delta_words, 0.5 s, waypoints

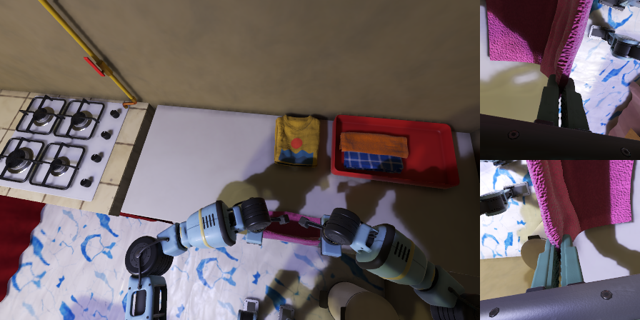R 190 812 3, -3 98 -18, 15 18 97, 5. L -28 811 37, -3 98 -18, -15 -18 -97, 5. Base. Camera 898, -10 93 35, 99 11 0

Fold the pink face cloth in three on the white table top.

R right 3 down 6 away 23 tipnear 12 tipleft 2 close 1 L right 3 down 6 away 22 tipnear 13 tipleft 2 close 1 B500500500
